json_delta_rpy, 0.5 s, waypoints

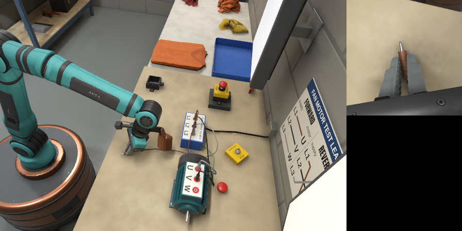R 623 -204 16, -39 -12 -91, -28 96 -1, 10. Camera 744 -739 837, 6 67 -74, 100 -2 6

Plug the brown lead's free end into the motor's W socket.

{"arm": {"position": {"x": 5.8, "y": -23.4, "z": 62.8}, "rotation": {"roll": 1.2, "pitch": -10.2, "yaw": -2.0}, "grip": 0.00}}
